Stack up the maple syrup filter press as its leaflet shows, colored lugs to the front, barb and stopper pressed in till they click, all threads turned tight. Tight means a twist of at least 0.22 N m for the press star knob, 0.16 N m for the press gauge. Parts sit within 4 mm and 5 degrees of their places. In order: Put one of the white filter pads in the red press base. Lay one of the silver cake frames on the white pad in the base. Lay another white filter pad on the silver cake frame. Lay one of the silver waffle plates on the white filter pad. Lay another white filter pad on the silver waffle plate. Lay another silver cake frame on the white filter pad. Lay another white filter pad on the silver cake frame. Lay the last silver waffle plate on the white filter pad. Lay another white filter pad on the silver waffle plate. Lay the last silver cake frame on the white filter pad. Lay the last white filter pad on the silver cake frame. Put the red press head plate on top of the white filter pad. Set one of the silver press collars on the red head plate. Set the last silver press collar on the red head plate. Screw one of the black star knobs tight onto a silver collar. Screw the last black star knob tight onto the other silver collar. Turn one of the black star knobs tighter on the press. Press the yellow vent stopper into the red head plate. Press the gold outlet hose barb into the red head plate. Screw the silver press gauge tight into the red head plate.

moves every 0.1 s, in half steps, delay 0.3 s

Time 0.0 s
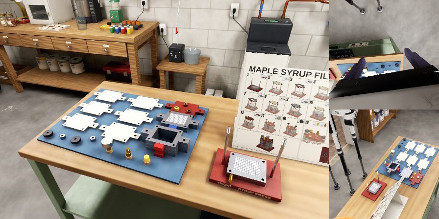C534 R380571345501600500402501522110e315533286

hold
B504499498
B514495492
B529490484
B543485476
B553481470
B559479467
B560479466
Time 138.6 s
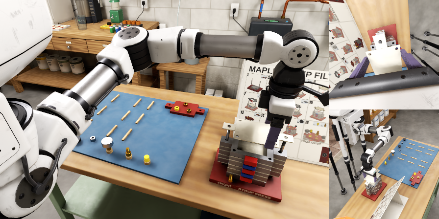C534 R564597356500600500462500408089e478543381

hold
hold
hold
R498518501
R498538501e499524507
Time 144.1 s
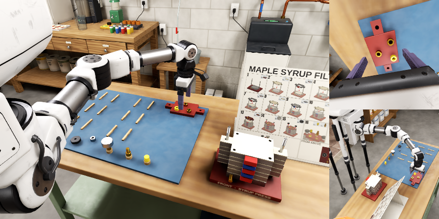C534 R518629448500600500463500407100e445565396

R500526500
hold
R500506500
hold
hold
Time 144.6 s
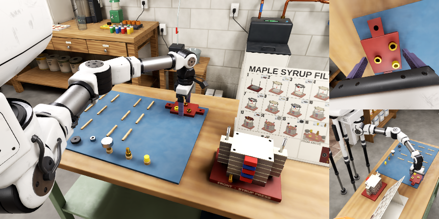C534 R518637448500600500464500407100e445569396

R500500500500500500478
hold
hold
hold
hold
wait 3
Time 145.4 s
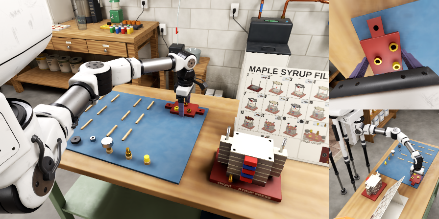C534 R518638448500600500464500407090e445569396

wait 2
R500476500
R501450497
R505416491
R509398478
R521396455
R532408432
R538422416
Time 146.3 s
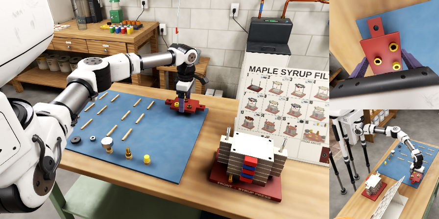C534 R518630447500600500464500407089e445565396

R542428410
R542432407
R543432404
R543436403500502500500
R544440400
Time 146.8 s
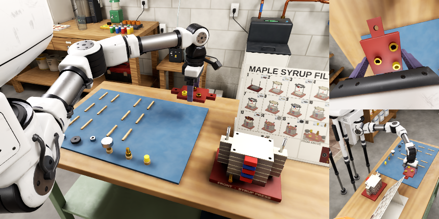C534 R526608431500600500464500407089e443553395

R545450399
R548460396
R548474391
R549482388499502498500
R549488388
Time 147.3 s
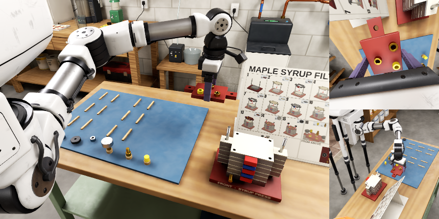C534 R536593407500600501463500407089e448544392

R548494391
R545498395
R543500403500502500500
R535502419
R527508439
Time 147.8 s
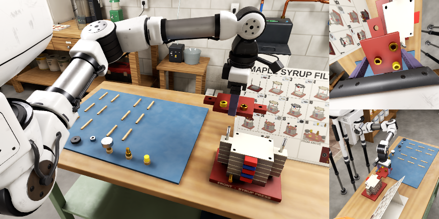C534 R549590379500600500462500407089e459540388

R517518461
R510524475
R506518489
hold
hold
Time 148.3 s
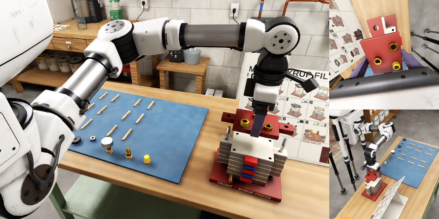C534 R557593360500600500462500408089e471541384

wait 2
R500500500
R500504500
R500506500500498500500
R500504500e499510503
R497502499
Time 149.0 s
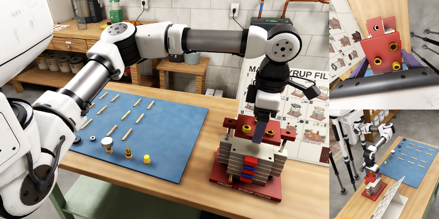C534 R557595359500600500462500408089e471541384

R497502499
R500500500
hold
hold
hold
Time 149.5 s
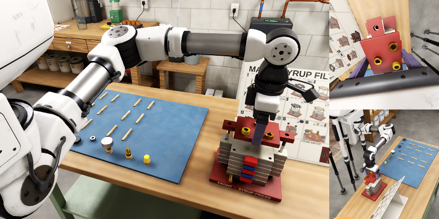C534 R557597359500600500462500407089e471543385

R500516500
R500534500
R498544501
R500540500
R500530500
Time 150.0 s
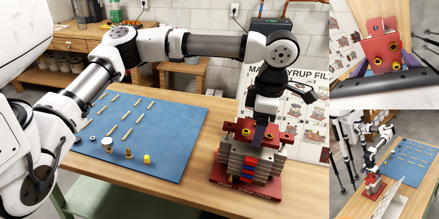C534 R557599359500600500462500407089e471544385

R500520500
R500510500
hold
hold
hold
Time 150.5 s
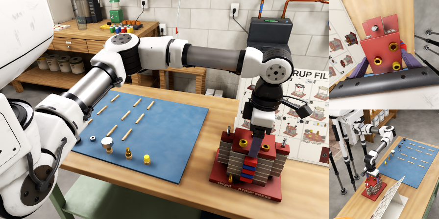C534 R557608359500600500462500407089e471548386

R500500500500500500510
hold
hold
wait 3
R499488498
R499468498
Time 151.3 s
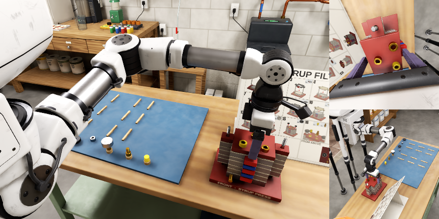C534 R557608359500600500462500407099e472548386

R490442502
R476422509
R450426517
R422448526
R401476533
R392494538
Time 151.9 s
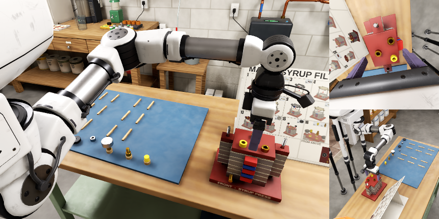C534 R555598360500600500462500407099e469543386

R392506538
R391510536
R391514536
R391518536
R392524538
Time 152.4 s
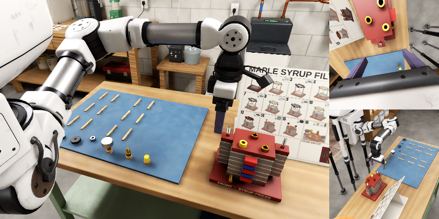C534 R532591368500600500462500407099e445540391

R392526538
R394528537e389534484
R393530535
R393530535
R393530535
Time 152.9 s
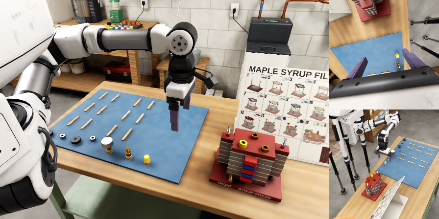C534 R502597378500600500462500407099e410546390

R395530534
R394532537
R393532535499502503500
R393530535
R395530534
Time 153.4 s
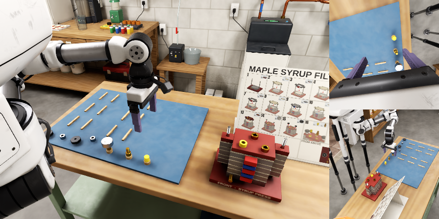C534 R478604385501600500462500407099e388552382

R395530534
R395532534
R393532535
R401536533
R412542528
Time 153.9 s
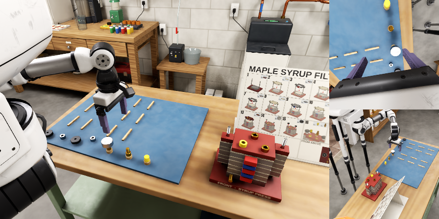C534 R452611394500600500461500408099e367560365

R435544522e475532461
R460542514
R483530506
R494516501
hold
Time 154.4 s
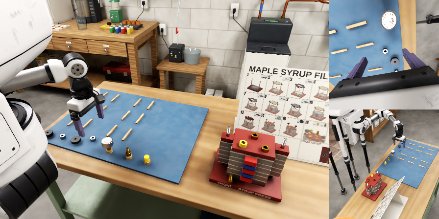C534 R429621402500600500461500408099e355566350

R500500500
hold
R500502500500500500460
R500520500500500500460
R502540499500500500460
R502548499
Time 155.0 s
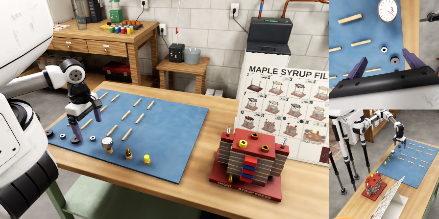C534 R427625403500600500461500408099e355569348

R500542500500500500460
R498536501500500500460
R500532500500500500468
R500522500
hold
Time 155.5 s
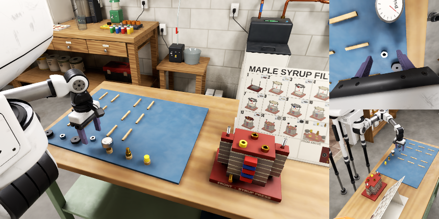C534 R427634403500600500461500408061e355573348

hold
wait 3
R500500500500500500473
hold
hold
hold
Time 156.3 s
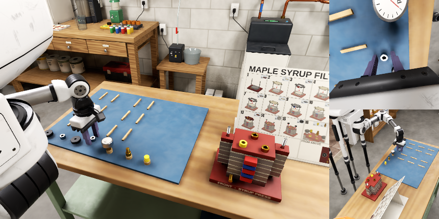C534 R427638403500600500461500408036e355575348

hold
hold
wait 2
R500478500
R502452499
R512424497
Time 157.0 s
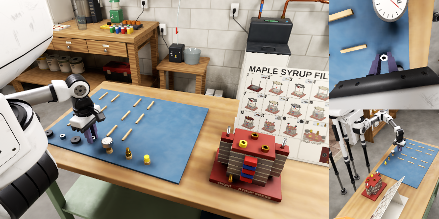C534 R427638403500600500461500408019e355575348

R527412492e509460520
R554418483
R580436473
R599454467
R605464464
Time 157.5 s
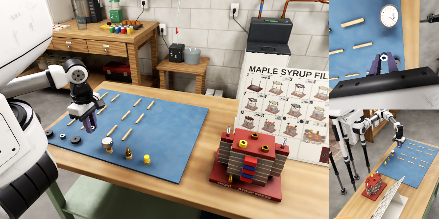C534 R430623402500600500462500408019e355568350

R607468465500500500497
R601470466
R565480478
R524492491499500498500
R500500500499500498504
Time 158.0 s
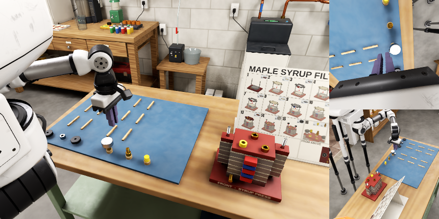C534 R455612393499600500461500408009e367560366

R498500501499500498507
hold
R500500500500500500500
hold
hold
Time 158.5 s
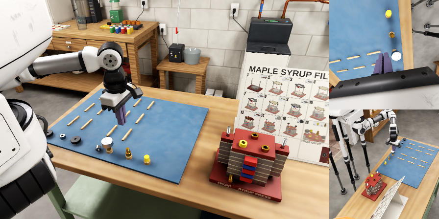C534 R460610391500600500461500408002e373558371

R482508504485520496523
R464516508472538491500
R449522513462552485500
R446522512459558479500
R444522513457560474500
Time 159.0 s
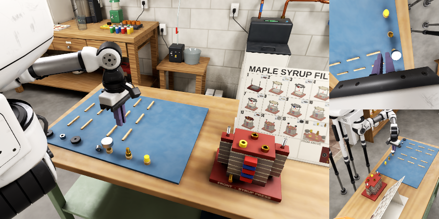C534 R458611392501600494454495411009e372559371

R442520514457560469500
R442520514460556466500
R444520513462554462500
R448524511467546463500
R455530508474536468500
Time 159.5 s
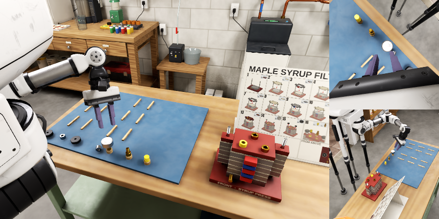C534 R444616395510590457415485449032e368574367

R471542498484520481500e493382508
R485548492e495340513
R490548487501500502500e496384506
R496544486e500476500
R503528492e496514495
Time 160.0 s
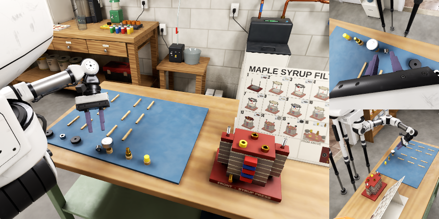C534 R435623397514574434402501480032e368580366

Re500504500
hold
hold
hold
R501510493500502500500
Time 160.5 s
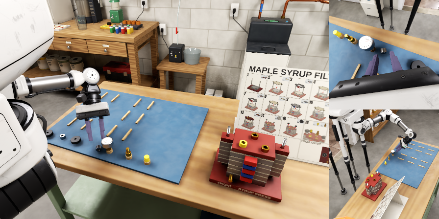C534 R434631394514574434402500479032e368567367

R503520488
R504524485
R504520485
R502516486
R503514488
hold
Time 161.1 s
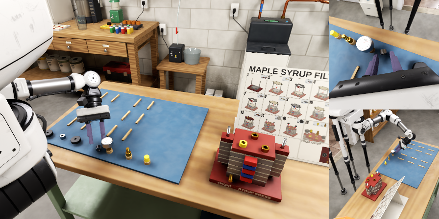C534 R434634393514574434402500480032e367568367

R501504497
hold
hold
R500500500500500500477
hold
hold
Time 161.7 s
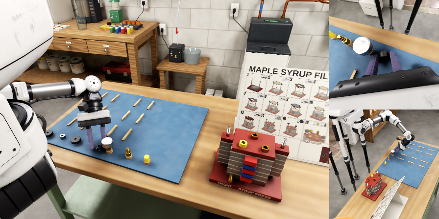C534 R435636390514574434402500480032e367569366

hold
hold
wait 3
R499478507
R499458516501500502500
R511444524505494511500
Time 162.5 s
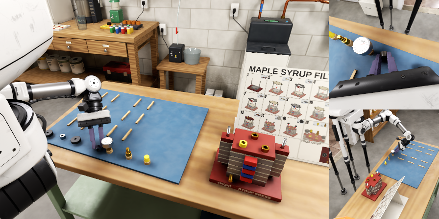C534 R435636390514574434402500480017e367569366

R525446526510486522500
R544456528520474537500
R552468526529466548500
R558474526538462553500e557404531
R558476526543462553500
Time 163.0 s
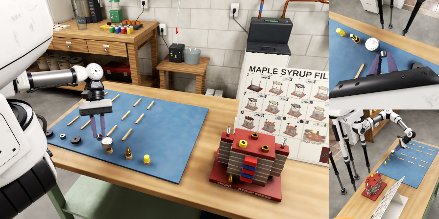C534 R438626395510579439404491473017e369562368

R560482525546464551500e576426535
R562488524548466550500e581458541
R561496522552470549500e587484548
R562502519555474547500e604482548
R560514514559478545500
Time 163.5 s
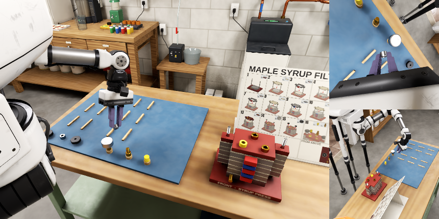C534 R452621401484594468429467438017e384541376

R558520510562480546500
R555524509563486545500
R554524508562490542500
R544524504548494532500
R532524503532498520500
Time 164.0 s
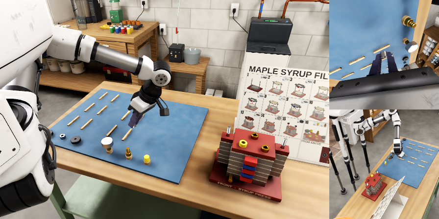C534 R467623405449586507456481412017e412535387

R518528500516500510500
R509532500
R504532498
R500528500
R500518500
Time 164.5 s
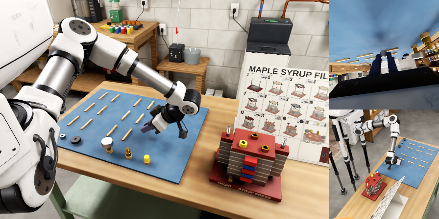C534 R475630406432567529461500408017e440539392

R500508500
hold
hold
hold
hold
R500502500
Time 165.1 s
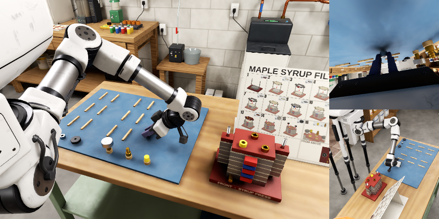C534 R475635406432567529461500408017e442543393

hold
R500504500
R500504500
R500504500
R500504500
R500504500
R500504500
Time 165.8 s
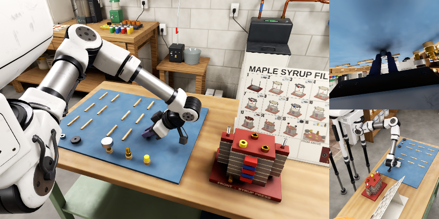C534 R475636406432567529461500408017e442544393

R500504500
R500500500
hold
hold
hold
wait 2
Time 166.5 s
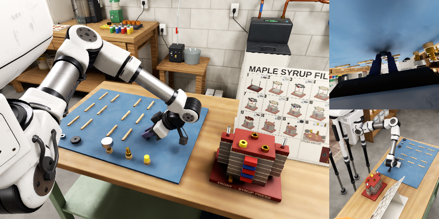C534 R475636406432567529461500408017e442544393

R500500500500500500518
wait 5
R502496499
R505482497
R511468495499498498500
R509464496497498493500
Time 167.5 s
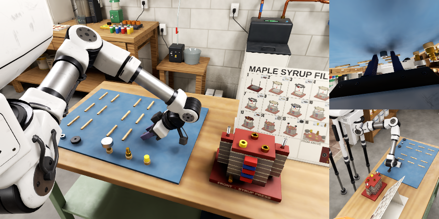C534 R475636406432567529461500408035e442544393

R505466497491500482500
R496478502480500458500
R493486503473500438500e343500490
R488490503469500429500e311534483
R491490504468500427500e317550469
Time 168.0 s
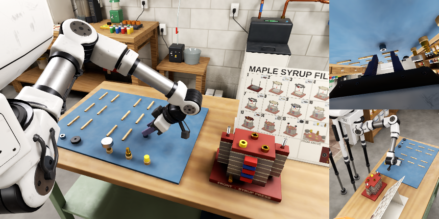C534 R477630405436572527461500408035e439539392

R495490503471500434500e346550460
R496490502479500446500
R498494501487500468500
R498498501494500487500
hold
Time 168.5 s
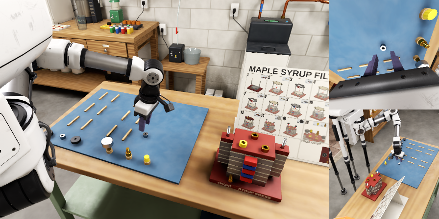C534 R476626405485599505461499408035e399545386

hold
R502520499
R506540499
R506550499
R504544500
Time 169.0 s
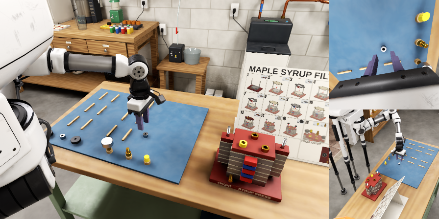C534 R476625406500600500461499408035e390549383

R500538500
R500532500
R500520500
R500508500
hold
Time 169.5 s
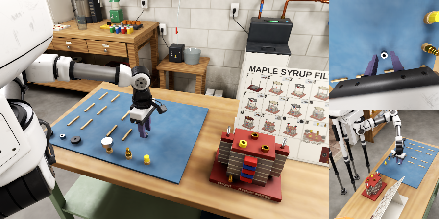C534 R477635405500600499461499408035e392554385

hold
R500500500500500500473
hold
hold
hold
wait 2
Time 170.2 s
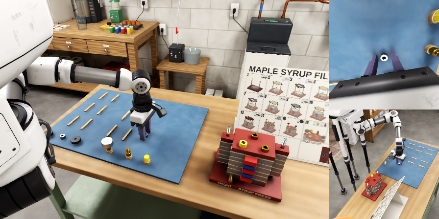C534 R477638405500600499461499408035e392556385

hold
hold
R500476500
R502450499
R511422495
R524408486
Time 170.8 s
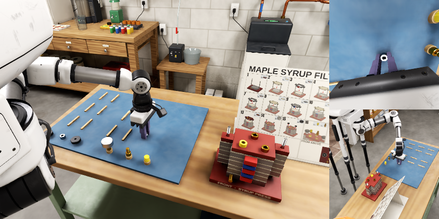C534 R477638405500600499461499408017e392556385

R549408473500500500500
R572420460
R588436452
R593444449
R595446449
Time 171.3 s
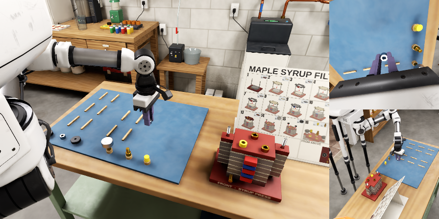C534 R483618402500600500461500408017e394546384

R595446449
R597446448e590480513
R597446448e592504517
R597450448e599508513
R598456445
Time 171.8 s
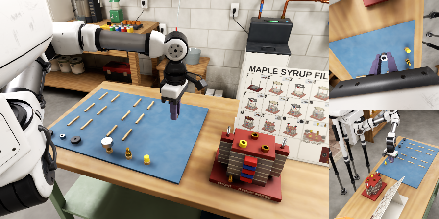C534 R506603389499600500461499408017e415538389

R602464443
R603470443501500497500
R604480444
R604488444
R605494442
